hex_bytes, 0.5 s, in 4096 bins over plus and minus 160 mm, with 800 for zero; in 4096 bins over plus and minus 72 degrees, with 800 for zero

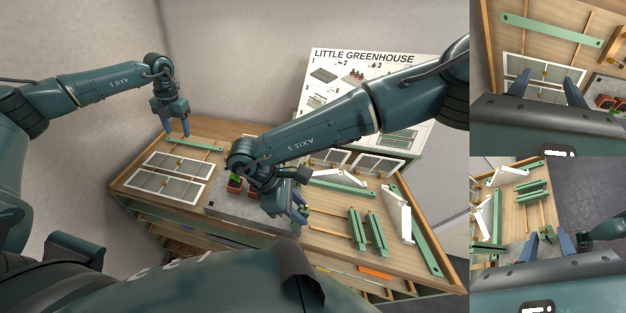R 161 374 193, 68 70 -19, -27 1 -96, 37. L -203 343 479, 0 100 0, 96 0 -28, 64. Base. Camera 490, 0 70 72, 100 0 0

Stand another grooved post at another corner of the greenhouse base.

A577666EB8A86DC72CA9A8008008008008008006BA800800800
